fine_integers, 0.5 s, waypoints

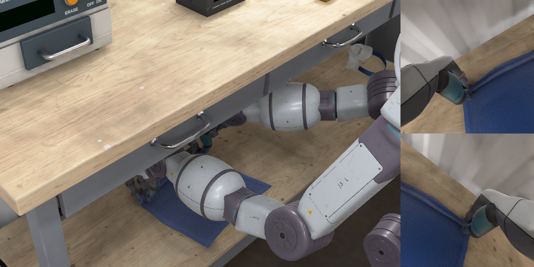R 872 60 22, 1 0 -100, 99 12 1, 4, tips 21 43 153, 30 65 156, 6 69 154. L 843 318 22, 0 0 -100, -99 -12 0, 4, tips 22 -42 153, 30 -65 155, 6 -69 154. Camera -115 1055 1218, 55 -56 -62, -71 -71 1
87181,5953,2231,20827,23448,180,437,2094,4254,15318,2976,6540,15572,614,6921,15442,84263,31783,2191,23497,-20803,14,386,2175,-4242,15316,2982,-6483,15542,621,-6854,15448

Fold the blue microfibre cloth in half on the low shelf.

86807,5898,3329,20845,23448,151,0,2196,5086,15192,3005,5742,15276,608,6345,15399,83935,31714,3253,23490,-20819,-17,0,2249,-5489,15043,2889,-5510,15241,617,-6151,15295
